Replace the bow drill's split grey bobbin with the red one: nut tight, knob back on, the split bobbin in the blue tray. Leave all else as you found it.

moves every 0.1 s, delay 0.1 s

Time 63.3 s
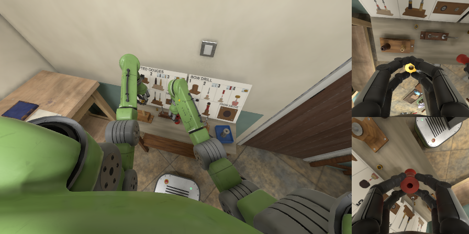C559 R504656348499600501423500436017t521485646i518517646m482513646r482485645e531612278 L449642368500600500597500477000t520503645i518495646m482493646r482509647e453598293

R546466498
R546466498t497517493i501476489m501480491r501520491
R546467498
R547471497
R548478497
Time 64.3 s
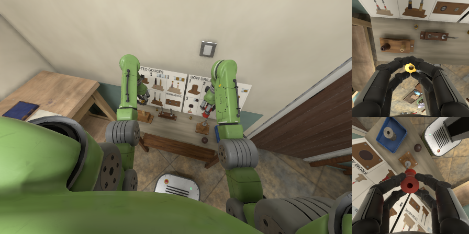C559 R547636347500600500423500436017t520484646i518517646m482514646r482485645e548598273 L448643368500600500597500477000t520503645i518495646m482493646r482509647e452599293

Rt497513495i502483493m502487495r502513495
Ri502482493m502487495r502513495
R500499499i502482493m502487495r502513495
Ri502482493m502487495r502513495
R501501498i502482493m502487495r502513495
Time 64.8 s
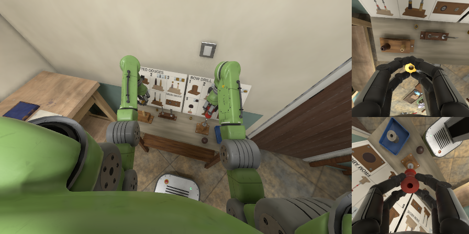C559 R550637347500600500423500437018t520484647i518517646m482514646r482485645e550597273 L449643368500600500597500477000t520503645i518495646m482493646r482509647e452599293

R500503498i502482493m502487495r502513495
R500507497i502482493m502487495r502513495
R500511498i502482493m502487495r502513495
R500514498i502482493m502487495r502513495
R500515499i502482493m502487495r502513495
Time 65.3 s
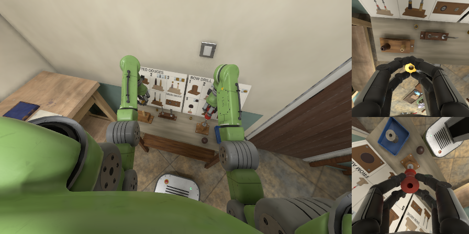C559 R550641347500600500423500436018t520484647i518517646m482514646r482485646e550599272 L449643368500600500597500477000t520503645i518495646m482493646r482509647e452599293

R500517499i502482493m502487495r502513495
R501520499i502482493m502487495r502513495
R501525498i502482493m502487495r502513495
R501530498i502482493m502487495r502513495
R500532498i502482493m502487495r502513495
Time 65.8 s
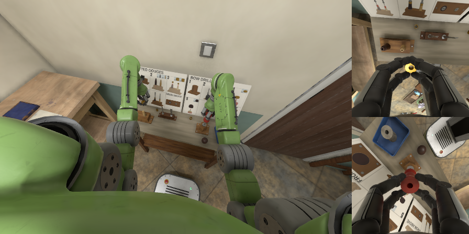C559 R550650347500600500423500437018t520484647i518517646m482514646r482485646e550606272 L449643368500600500597500477000t520503645i518495646m482493646r482509647e452599293

R500529498t498515494i502480492m502485494r502515494
R500524498t498517493i502477490m502482493r502518493
R500518498t497518491i502475488m502480491r502520491
R501510499i502475488m502480491r502520491
Rt497515493i502479490m503484493r503516493
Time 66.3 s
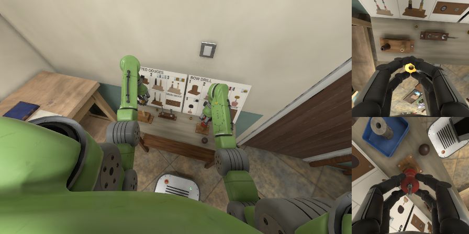C559 R550664347500600500423500437017t520484646i518517646m482514646r482485645e550614270 L449643368500600500597500477000t520503645i518495646m482493646r482509647e452599293

Rt497513495i503482493m503487495r503512495
Ri503482493m503487495r503512495
Ri503482493m503487495r503512495
R500500498t499507498i501491497m501493498r501507498
Rt500501500i500499500m500499500r500501500
Rt500499500i500501500m500501500r500499500
Rt500499500i500501500m500502500r500499500
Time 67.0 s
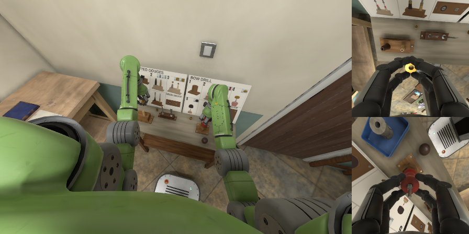C559 R550665347500600500423500436019t520483647i518518646m482515646r482484646e550614270 L449643368500600500597500477000t520503645i518495646m482493646r482509647e452599293

Rt499498499i500501499m500502499r500498499
Ri500502500m500503500r500498500
Rt499495499i500506500m500508500r500493500
R501499499t499494500r500492501
Ri500503500m500505500r500492501
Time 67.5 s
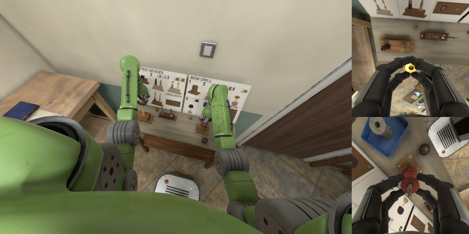C559 R550665347500600500423500437026t519479646i518522646m482519646r482481646e550614270 L449643368500600500597500477000t520503645i518495646m482493646r482509647e452599293

Rt499499500i500499500r500497501
R500491499i500499500r500500501 L508500497
R500476499t500501500r500502500 L520500495e506507499
R504462497500499500500e500490503 L534500493e511510497
R510454495500498500500e501494504 L544501490e514507495
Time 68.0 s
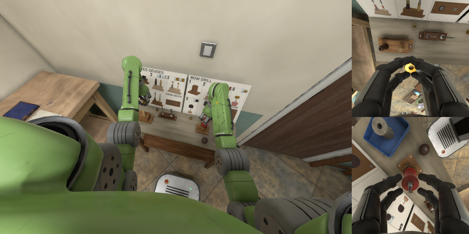C559 R550661347500600500423500437032t518476646i518524647m482524646r482475647e550612270 L452643367500600500597500477000t520503645i518495646m482493646r482509647e454600292

R522460490500495500500e503496506 L551501489e516502494
R538476484499491501500 L554501488i500508496m500509496r500489495e516502495
R550491479499488501500 L554501488e517504498
R555496477499487500500 L554501488t498495498i500509496r500488495
R554497477499487499500 L553502488i500510495m500511495r500487494
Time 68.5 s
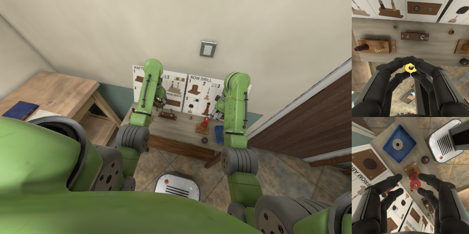C559 R564645341499600501431500428032t519476646i518524647m482524646r482476647e555609268 L477644362499600500597501477000t520503645i518495645m482493646r482509646e462603289

R553496478499487499500 L553501489t498497499i500507497m500507497r500490496
R550496479500487500500 L553502489t499496498i500508496m500509496r500489495
R548496480500488499500 L553502489t499495498i500509496m500510496r500487495
R543497481500489499500 L553501489t499496498i500508496m500509496r500489495
R536497484500491499500 L553501489t498495498i500509496m500510496r500487495
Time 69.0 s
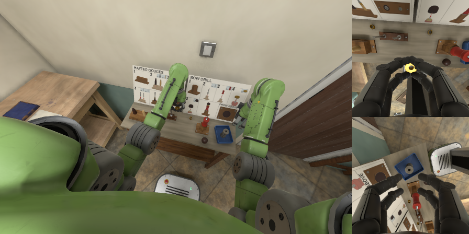C559 R591644330499600500449500414032t519476646i518524647m482524646r482476647e562605262 L505645356499600500597501477000t520503645i518495645m482493646r482509646e471601290

R528498487499493499500 L552501489t498494497i500511495m500511495r500486494
R520498491499495499500 L551501488
R512498494500497500500 L549502489501501499500m500512495r500485494
L546503490501503499500
R500499498 L537503492500507499500
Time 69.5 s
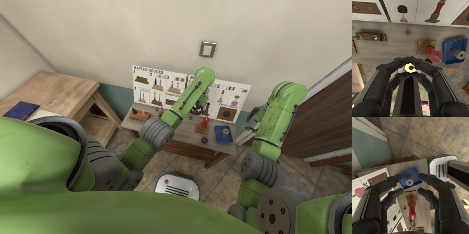C559 R604643324499600500460500408032t519476646i518524647m482524646r482476647e566603261 L532647351499600500597501477000t520502645i518495645m482493646r482509647e484597292

R498499499500500499500 L525503494500513499500
R498499499 L516503496500517499500
L512503496501518498500t498495498i500510496m500510496r500487495
L510503496500516499500t498496498i500508497m500508496r500489495
L508503497500513499500
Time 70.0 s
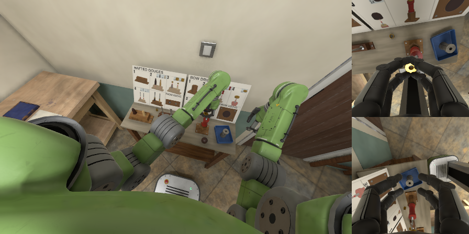C559 R605643324500600500460500408032t519476646i518524647m482524646r482476647e566603260 L546649348500600500590500456000t520502645i518495645m482493646r482509647e491596294

L508501498500510499500m500508496r500489495
L506502498500508500500
L503501499501505500500
L500500499
L498499499500501499500
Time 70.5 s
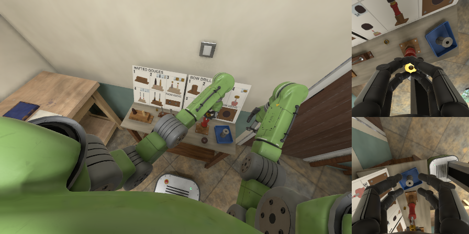C559 R605643324500600500460500408032t519476646i518524647m482524646r482476647e566603260 L550650347500600500581500441000t520502645i518494646m482493646r482509647e494597294

hold
L498499499
hold
hold
R498499499 L499500499
R497499499
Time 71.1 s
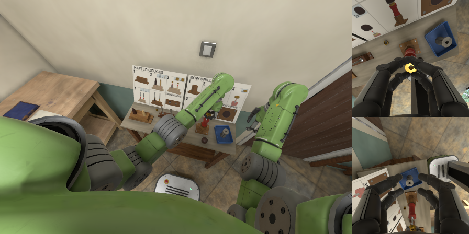C559 R605643324500600500460500408032t519476646i518524647m482524646r482476647e566603260 L550650347500600500580500440000t520502645i518494646m482493646r482509647e494597294

hold
hold
hold
L497501499
L497504499
L497507499
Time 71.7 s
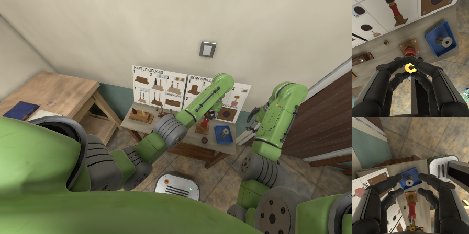C559 R604643324500600500460500408032t519476646i518524647m482524646r482476647e566603260 L550651347500600500580500440000t520502645i518494646m482493646r482509647e494597294

L497508499
L498509499
L499510499
L499510499
L499510499
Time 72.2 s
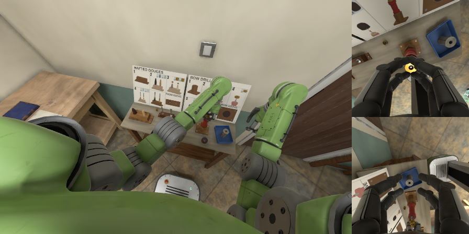C559 R604643324500600500460500408032t519476646i518524647m482524646r482476647e566603260 L549656347500600500580500440000t520502645i518494646m482493646r482509647e493600294

L498510499
L498508499500503500500
Re501499501 L498505499500523500500e501510501
L498503498500545500500
Re502503504 L498502498500556500500t498496498i500510495m500510495r500487494
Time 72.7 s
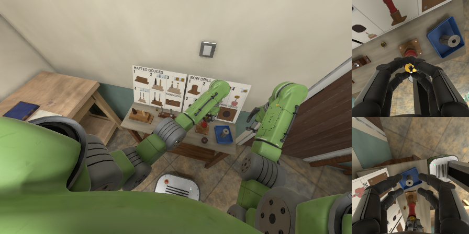C559 R604643324500600500460500408032t519476646i518524647m482524646r482476647e566602260 L549659347500600500572500431000t520502645i518494646m482493646r482509647e493602294

L498502499500559500500t498495498i500512495m500511495r500486494
L498503499500560500500i500512494m500512494
L498502499500559500500
L498502498500559500500
L498502498500559500500m500511495
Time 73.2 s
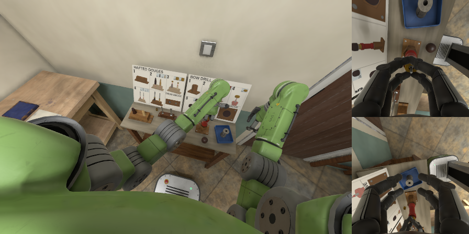C559 R604642324500600500460500408032t519476646i518524647m482524646r482476647e566602260 L549659347501600500479501402000t520501645i518494646m482494645r482509647e493606294

L498502499500559501500t498495497
R499499500 L498502499500560501500
L498502499500560500500
L498502499500559500500
L497502499500559500500
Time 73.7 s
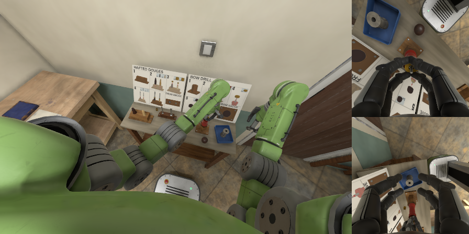C559 R604642324500600500460500408032t519476646i518524647m482524646r482476647e566602261 L550659347500600501408501460000t520501644i518494646m482494645r482509647e494609295

L497502499500559501500
L498502499500560501500
L498502499500559500500
L498502499500559500500
L497502499500559500500
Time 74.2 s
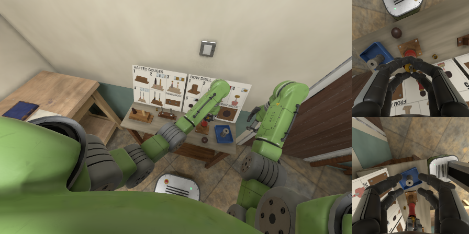C559 R604642324500600500460500408032t519476646i518524647m482524646r482476647e566602261 L550659347501600500426500567000t520501644i518494646m482494645r482509647e494613295

L498502499500559501500
L498502500500559501500t498495498
L498502500500560500500r500486494
L497502499500559500500
L498502499500559500500
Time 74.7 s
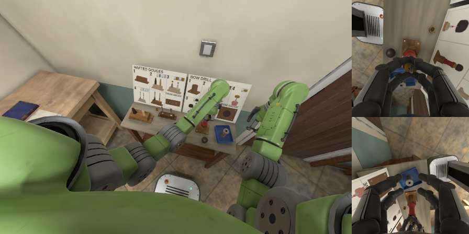C559 R604642324500600500460500408032t519476646i518524647m482524646r482476647e566602261 L550659347501600500521500598000t520501644i518491647m482494645r482508646e495615296

L498502499500556501500
L498502499500536500500
L498502499500515500500
hold
Le503505503
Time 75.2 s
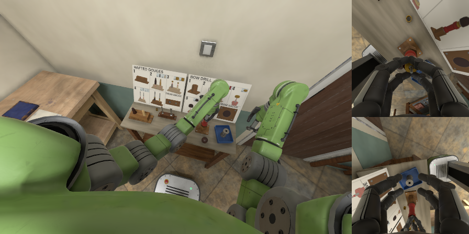C559 R604642324500600500460500408032t519476646i518524647m482524646r482476647e566602261 L549659347501600500581499558000t520501645i518491647m482494645r482508646e495617296

hold
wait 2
Lt499495498
Lt499499499i500510495m500506497r500491496
Lt499508501i500501498m500497500r500501499
Lt499513502i500494500m500491501r500507500
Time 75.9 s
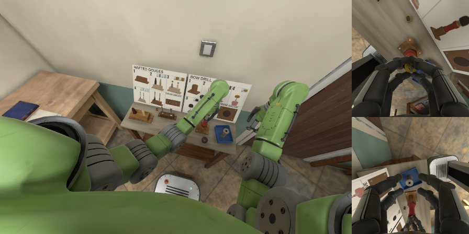C559 R604642324500600500460500408032t519476646i518524647m482524646r482476647e566602261 L550659347501600500582499558000t521502645i518491647m482494645r482508646e495618296

Lt499513502i500493500m500490501r500508500
Lt498511503m500491502r500508501
Lt498505501m500496501
Lt499501500m500499500r500503500
R498499498500496500500 L499499499500496500500r500501500
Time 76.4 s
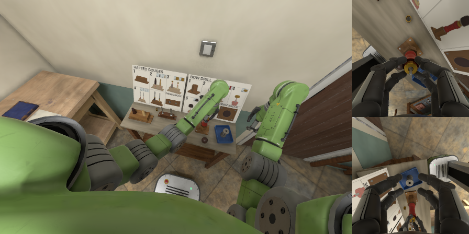C559 R604642324500600500460500408032t519476646i518524647m482524646r482476647e566602260 L549660347500600500582500558016t519517647i518485647m482484647r482517647e495618295

R498499499500479500500 L499499499500477500500m500501500r500499500
R499499499500461500500e501500502 L499498499500456500500t500499500r500498500e501499501
R499499499500451500500e501502502 L499498499500444500500
R499499499500449500500e501501502 L500499499500442500500e500496501
R499499499500448500500e500499501 L500497499500441500500e501496501
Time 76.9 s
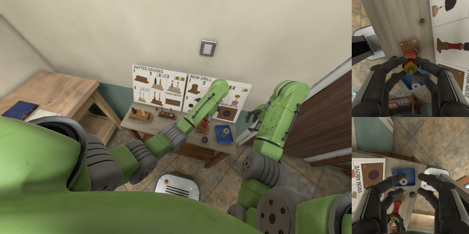C559 R604642324500600500505500400032t519476646i518524647m482524646r482476647e566602261 L549659347500600500542500591015t519515647i518484647m482485647r482516647e495617296

R498501499500448500500e500501501 L499499498500441500500e500500501
R498498499501448500500e501501501 L499498499501441500500e501498500
R498499499501451500500 L499499499500441500500
R499499499500469500500 L499499499500442500500
R499499499500488500500 L499499499500442499500
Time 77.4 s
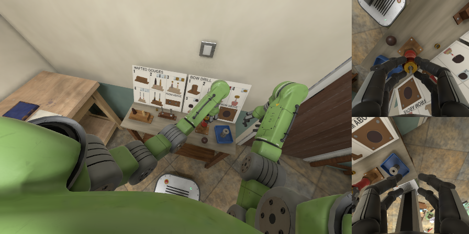C559 R604643324500600500577500437032t519476646i518524647m482524646r482476647e566602260 L550660347500600501451499587015t519515647i518484647m482485647r482516647e495616295

L499500499500442500500
L498499500500441500500
L498499499500442500500
L499499499500442499500
L499499499500441500500
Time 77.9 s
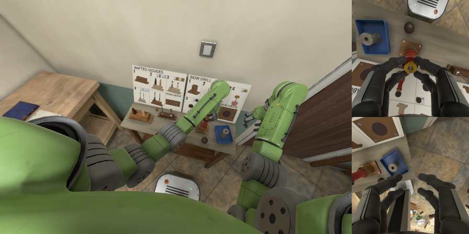C559 R604643324500600500588500452032t519476646i518524647m482524646r482476647e566602260 L550660347500600500400500491015t519515647i518484647m482485647r482516647e495612295

L498499499500441500500
L499499499500442500500
L499500499500442500500
L499499499501442500500
L498499499501442500500e499494499
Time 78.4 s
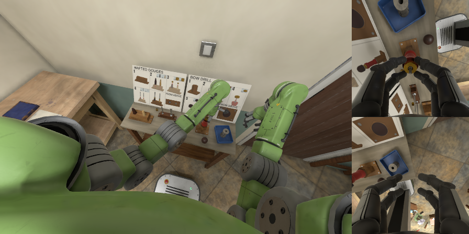C559 R604643324500600500588500452032t519476646i518524647m482524646r482476647e566602260 L550660347500600500449500414015t519515647i518484647m482485647r482516647e494607294

L498499499500442500500
L499499499500442499500
L499499499500441500500
L499499499500445500500e500494500
L499499499501465500500
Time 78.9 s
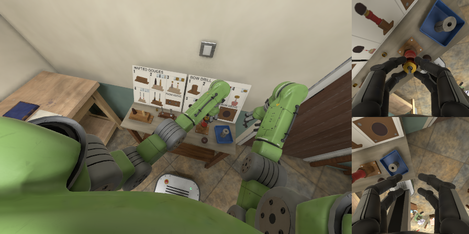C559 R604643324500600500588500452032t519476646i518524647m482524646r482476647e566602260 L550660347500600500558500418015t519515647i518484647m482485647r482516647e494603294

L498500499501486500500
R499499499
hold
L499499499t500497500i500503500m500503500r500497500
Lt500495500i500505500m500505500r500495500
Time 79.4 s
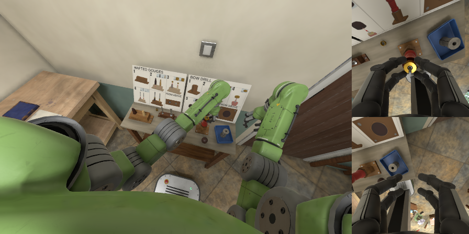C559 R604643324500600500588500452032t519476646i518524647m482524646r482476647e566602260 L550660347500600501580500441015t519515647i518484647m482485647r482516647e493602294

Lt500495500i500505500m500505500r500495500
Lt500495500i500505500m500505500r500495500
Lt500495500i500501500m500506500r500495500
Lt500494500m500506500r500498500
Lt500497499i500502499m500505499
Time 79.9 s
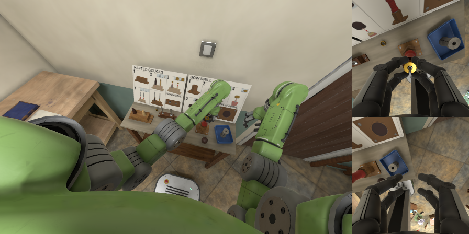C559 R604643324500600500588500452032t519476646i518524647m482524646r482476647e566602260 L550660347500600501580500440005t519509647i518488647m482489647r482510647e494602294

Lt500496497i500508497m500507496r500494497
Lt499493496i500513495m500512494r500489495
Lt499491495i500515493m500515492r500486493
L499499499500504500500i500514494
L499499499500523500500m500513494
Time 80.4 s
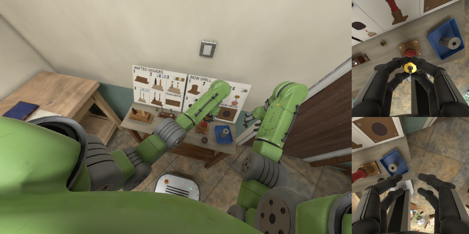C559 R604643324500600500588500452032t519476646i518524647m482524646r482476647e566602260 L550660347500600500580500440000t519507646i518491646m482493646r482508646e493602293

L499498499500544500500
L498498499500556499500r500488495
L499498499500559500500
L499498499500559500500
L499498499500559500500
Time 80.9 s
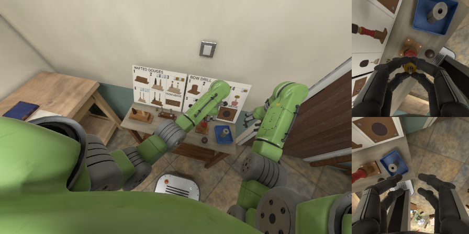C559 R604643324500600500588500452032t519476646i518524647m482524646r482476647e566602260 L550660347500600501520500402000t519507646i518491646m482493646r482508646e493605294

L499498500500558500500
L499498499500558500500
L499498499500558500500
L499498499500559500500
L499498499500559500500
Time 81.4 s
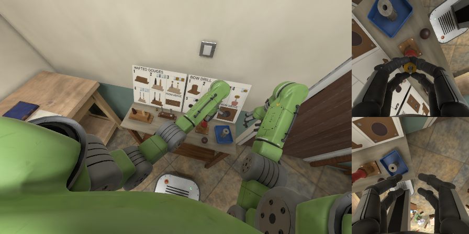C559 R604643324500600500588500452032t519476646i518524647m482524646r482476647e566602260 L550660347500600501419500442000t519507646i518491646m482493646r482508646e494608294

L499498499500559500500
L499498499500558500500
L499498499500559500500
L498498499500558500500
L498498499500558500500
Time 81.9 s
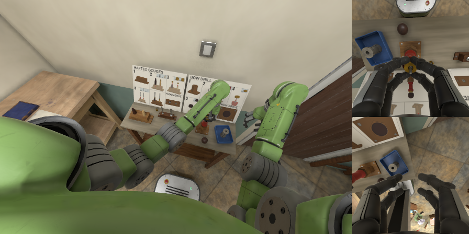C559 R604643324500600500588500452032t519476646i518524647m482524646r482476647e566602260 L550660347500600500409500542000t519507646i518491646m482494646r482508646e494612294

L499498499500559500500
L499498499500559500500
L498498499500559500500
L498498499500559500500
L499498499501559500500
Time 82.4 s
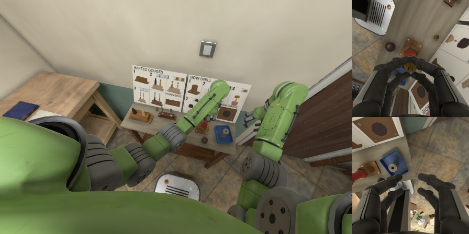C559 R604643324500600500588500452032t519476646i518524647m482524646r482476647e566602260 L550660347500600500491500600000t519506646i518491646m482494646r482508646e495614295

L499498499501558500500
L498498499500558500500
L498498500500555500500
L499498500500536500500
hold
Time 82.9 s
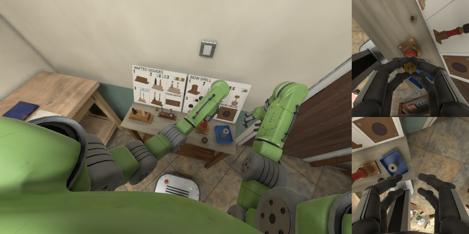C559 R604643324500600500588500452032t519476646i518524647m482524646r482476647e566602260 L550660347500600500579500562000t520506646i518491646m482494646r482508646e495617295

L499498499
hold
Lm500510495
Lt499496498i500508497m500506497r500493497
Lt499503500i500500499m500497499r500501499
Lt499508501i500494501m500491501r500507501
Lt499509501i500494500m500491501r500508501
